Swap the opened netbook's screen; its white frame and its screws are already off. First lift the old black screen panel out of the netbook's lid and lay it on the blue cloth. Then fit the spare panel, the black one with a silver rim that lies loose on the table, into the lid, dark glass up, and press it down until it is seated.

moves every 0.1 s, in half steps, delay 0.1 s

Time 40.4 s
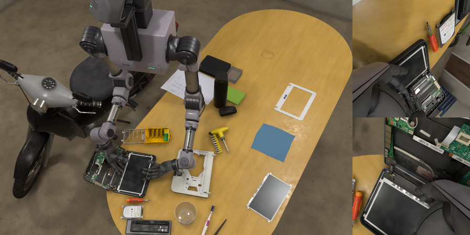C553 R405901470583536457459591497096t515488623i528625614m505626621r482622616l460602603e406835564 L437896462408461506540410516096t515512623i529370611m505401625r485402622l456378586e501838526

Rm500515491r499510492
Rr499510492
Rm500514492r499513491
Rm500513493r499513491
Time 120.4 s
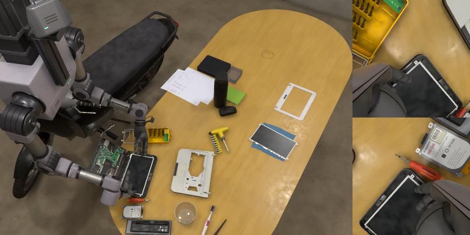C553 R415898447520525595503596474096t515488623i528628612m505600625r483616618l460602603e337820434 L425899492477519405484403484096t515512623i527389622m505381624r483388620l460399604e361820539

hold
hold
R496486503503500499500 L494488488
R495474506505500498500 L490476475
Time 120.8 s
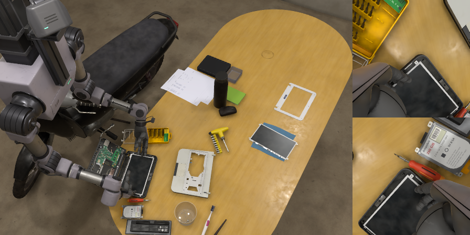C553 R415897448520523595503597476096t515488623i528628612m505600625r483615618l460602603e337820434 L424897491477519405485403484096t515512623i527389622m505381624r483388620l460399604e360820539

R491476505505500498500 L487474472
R493480505505500498500 L491476478
R497484505 L494482484
R496488503503500499500 L496488489
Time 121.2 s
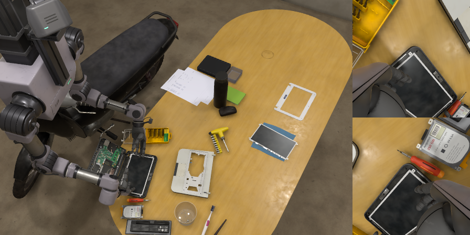C553 R414892449520521596504598478096t515488623i528628612m505600625r483615618l460602603e334820435 L422893486477520405485403484096t515512623i527389622m505381624r483388620l460399604e356820535

R497494501 L498494495
R499498502502500501500
hold
hold
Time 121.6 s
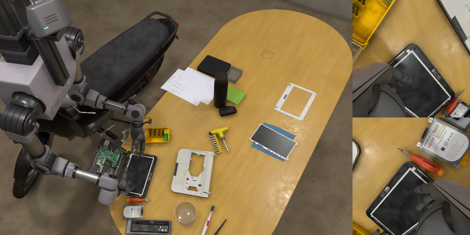C553 R414892449520520596504598479096t515488623i528628612m505600625r483615618l460602603e333820435 L422892486477519405485403484096t515512623i527389622m505381624r483388620l460399604e355820534

Li501490495m500495499r499491497
Li501493496m500485493r498483491
Li501493496m500484492r498483491
Li501493495m500486492r498484489
Li501493496r498485487
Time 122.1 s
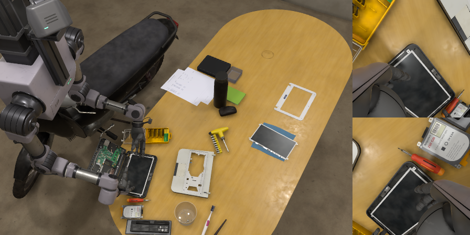C553 R414892449520520596504598479096t515488623i528628612m505600625r483615618l460602603e333820435 L422892486477519405485403484096t515512623i527384619m505366617r482371611l460399604e355820534

Li501493495r499487488
Li501493495
Li501493495
Lr500499499
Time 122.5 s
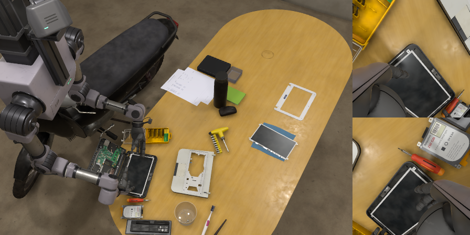C553 R414892449520520596504598479096t515488623i528628612m505600625r483615618l460602603e333820435 L422892486477519405485403484096t515512623i528378616m505361614r480356598l460399604e355820534

Li501493495
Li501493495
Li501494495
Ri501506494m500510499r500501500 Li501494494
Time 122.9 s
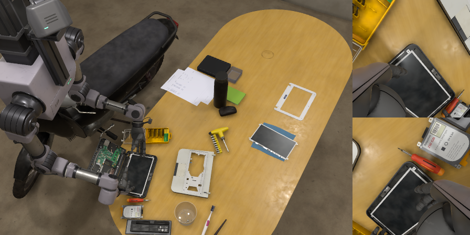C553 R414892449520520596504598479096t515488623i528628612m505600625r483615618l460602603e333820435 L422892486477519405485403484096t515512623i529369610m505361614r480356598l460399604e355820534

Rm500519496r498517490 Li501494494
Ri501506494m500519495 Li501494494
Ri501506494m500518493r498516489 Li501494494
Ri501506494m500513495r499513489 Li501494494
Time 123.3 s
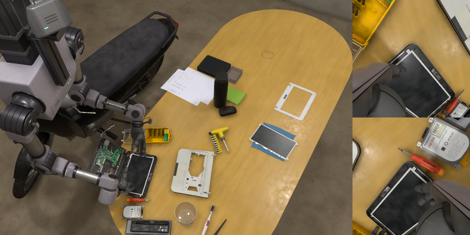C553 R414892449520520596504598479096t515488623i529631610m505619621r481631610l460602603e333820435 L422892486477519405485403484096t515512623i529366608m505361614r480356598l460399604e355820534

Ri501506494m500509497r499511491 Li501494494
Ri501506494m500506499r499508493 Li501494494
Ri501506494m500505499r500504496 Li501494494
Ri501506494m500505498 Li501495494
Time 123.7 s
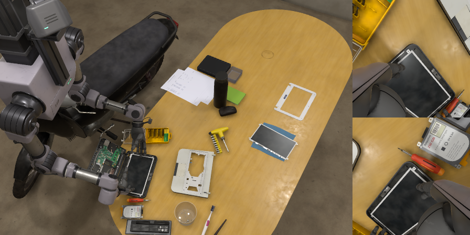C553 R414892449520520596504598479096t515488623i529635606m505632617r480644599l460602603e333820435 L422892486477519405485403484096t515512623i530360602m505361614r480356598l460399604e355820534

Ri501506494m500506497 Li501496494
Ri501505493m500505497
Ri501505494 Li501496495
Ri501504494
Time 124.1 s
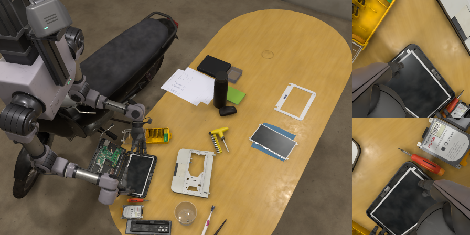C553 R414892449520520596504598479096t515488623i530642599m505639614r480645597l460602603e333820435 L422892486477519405485403484096t515512623i530357598m505361614r480356598l460399604e355820534

R501502498m500501500 L501502498499500502500
R507506499503500508500 L506506496500500509500i500499499
R513510500504500515500i500503496 L512512493504500515500
R520512501505500518500 L518514491505500518500
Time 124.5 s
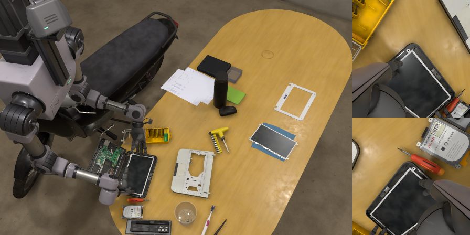C553 R414893449519519596500598481096t515488623i530643598m505640613r480645597l460602603e337820434 L422893486476519405489402484096t515512623i531355595m505361614r480356598l460399604e359820533

R515512501503500517500 L512512493504500515500
R508512502 L506512496504500511500
R502512501i500501498 L503512499
R498512499 L498512499i500498497
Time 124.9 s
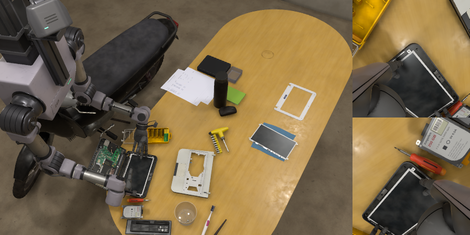C553 R417895449518519597491598482096t515488623i530644596m505640614r480645597l460602603e342821433 L425895484474519405498402481096t515512623i530356596m505361614r480356598l460399604e364820532

R497512501i501505493 L496514498i501495493
R496512503502500501500i501505493 L495516496i501495493r500499499
R498514504i501505493 L495518497i501495493r500497497
R496516505i501505493 L493520497i501495493m500499499r499495495
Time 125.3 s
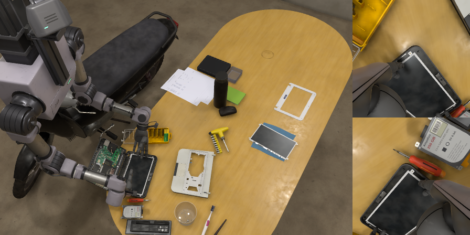C553 R417896448518522596490597480096t515488623i530640601m505638615r480645597l460602603e343820433 L426897485475523406498403477096t515512623i530359601m505362615r480358600l460399604e364820531

R497516507i501505493m500504497 L493520497i501495493m500496498r499492491
R497516507i501506493m500507495 Li501495494m500493496r499490488
R496514509i501506493m500511492 Lm500491494r499494492
Ri501506494m500513490 Li501494494m500487490r499495493
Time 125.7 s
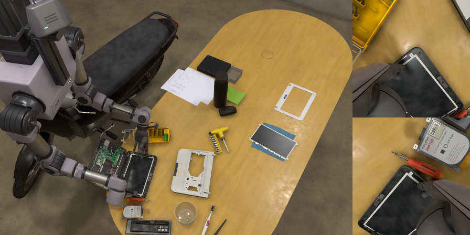C553 R417897448518524595489597478096t515488623i529637605m505635617r480644599l460602603e343820434 L426897485475525406499403475096t515512623i530362603m505364617r480360603l460399604e365820530

Rm500516487r500502497 Lm500485487
Rr500503496 Lm500486488r499494493
Rr500503495 Li501495493m500486488r499495493
R494512508513496495500i501505493r500504495 Lm500485487r499495493
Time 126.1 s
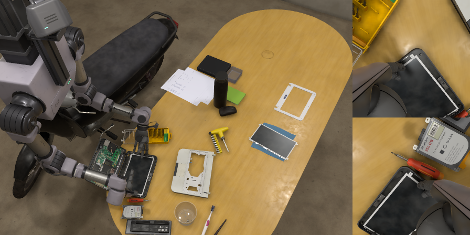C553 R418897448519525595488597477096t515488623i530637604m505636617r480644598l460602603e343820434 L426897485476525406498403474096t515512623i530363604m505365617r480356598l460399604e364820530

R494506508m500516486 L491508491i501493492m500484487r499495493
R494498508i501505493r500500501 L491498491i502488485
R494490508i501509488m500516486r500498503 L490490493i502488486m500484487r499495493
R493484505i501509488r500498504 L491486496i501490487m500486487r499496494
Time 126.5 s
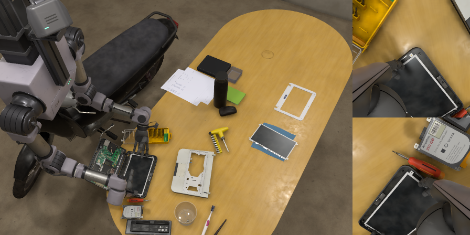C553 R418896449518522596489597479096t515488623i530642597m505641612r480646596l460602603e343821434 L426896484475523406498403477096t515512623i530356595m505360613r480353594l460399604e364821530

R494484499i500502498m500509492r500500501 L493486501i500499500m500489490r500499499
R496486498i500497505m500500501 L496488503i499505507m500496497r500501502
Ri499495507m500493507 L501492503i499506509m500505506r500502503
Rr500501499 Li499505506r500503503
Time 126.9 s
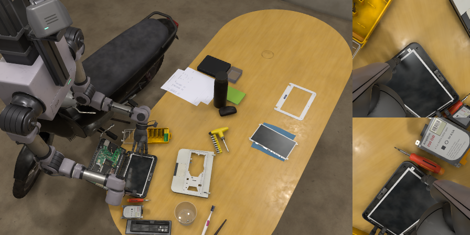C553 R417893449517519597490598482096t515488623i531645594m505649606r480645598l460602603e341821433 L425893484474520405498402480096t515512623i531354593m505349604r480352594l460399604e363821532

Ri500499502r500501498 Lr500502503
Lr500502502
Rr500502498 L500502500
Rr500504495
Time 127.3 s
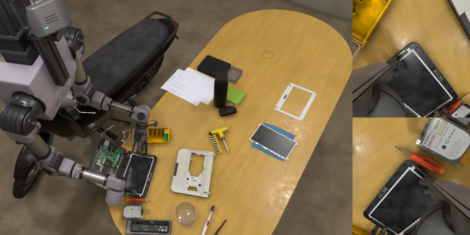C553 R417893449517519597491598482096t515488623i530644597m505644611r480644599l460602603e341821433 L425893484474519405498402481096t515512623i530357597m505356611r480355597l460399604e363820532

Rr500504495 L500502500
Rr500501498
L500502500
R500502500
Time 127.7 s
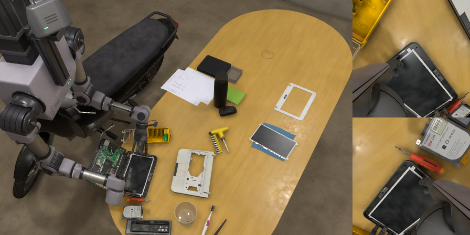C553 R417893449517519597491598482096t515488623i530643597m505644611r480646597l460602603e341821433 L425893484474519405498402481096t515512623i530357597m505356611r480355597l460399604e363820532

Rr500503496 L500502500
hold
R503494499 L502494501
R504480495r500502497 L505480503
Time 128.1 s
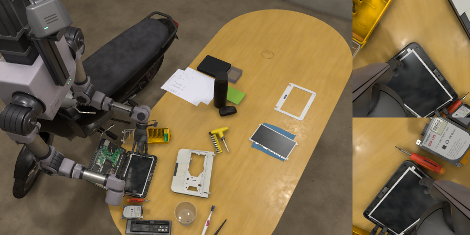C553 R417893449517519597491598482096t515488623i530643597m505644611r480646597l460602603e341821433 L425893484474519405498402481096t515512623i530357597m505356611r480355597l460399604e363820532

R506464492 L509464504
R506452487 L512452508
R508442484 L514444511
R510434478 L521434517
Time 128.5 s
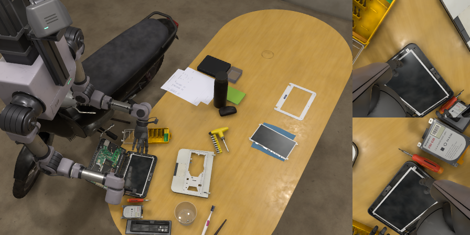C553 R418884447517519597491598482096t515488623i530643597m505644611r480645598l460602603e339820433 L427885486475519405498402480096t515512623i530357597m505356611r480355597l460399604e361820533

R511430472 L524428520
R512428466 L525428526
R512430466 L525430526
R512432466 L525434526
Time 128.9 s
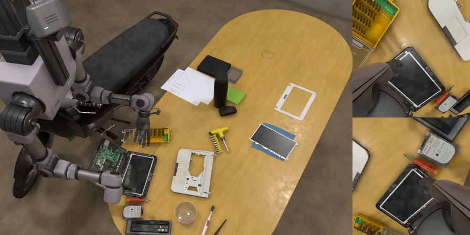C553 R420869440518520596490598482096t515488623i530643597m505644611r480645598l460602603e337820427 L432869490475520405498402480096t515512623i530357597m505356611r480355597l460399604e362820539

R510440469 L522442524
R509450473 L519450520
R506458478 L516458517
R506468483 L514466513
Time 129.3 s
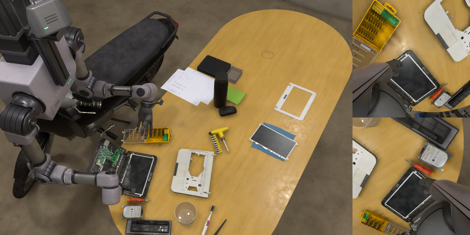C553 R423857434517519597490598482096t515488623i530643597m505644611r480645598l460602603e337820419 L436857495475519405498402480096t515512623i530357597m505356611r480355597l460399604e365820546

R503478488 L508478511
hold
hold
hold
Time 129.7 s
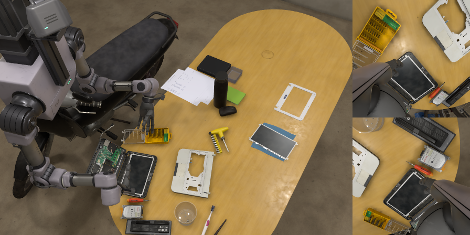C553 R423853432517519597491598482096t515488623i530643597m505644611r480645598l460602603e337820416 L438853497474519405498402481096t515512623i530357597m505356611r480355597l460399604e367820549

hold
L500500500
hold
hold
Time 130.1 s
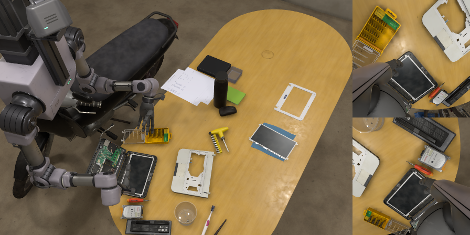C553 R423853432517519597491598482096t515488623i530643597m505644611r480645598l460602603e337820416 L438853497474519405498402481096t515512623i530357597m505356611r480355597l460399604e367820549

hold
hold
hold
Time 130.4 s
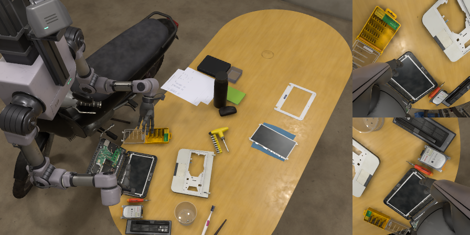C553 R423853432517519597491598482096t515488623i530643597m505644611r480645598l460602603e337820416 L438853497474519405498402481096t515512623i530357597m505356611r480355597l460399604e367820549

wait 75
Rr500501498
hold
hold
Rr500503496
hold
hold
Rr500502497
hold
hold
hold
hold
hold
hold
hold
hold
hold
hold
hold
hold
hold
hold
hold
hold
hold
hold
hold
hold
hold
hold
hold
hold
hold
hold
hold
hold
hold
hold
hold
hold
hold
hold
hold
hold
hold
hold
hold
hold
hold
hold
hold
hold
hold
hold
hold
hold
hold
hold
hold
hold
hold
hold
hold
hold
hold
hold
hold
hold
hold
done
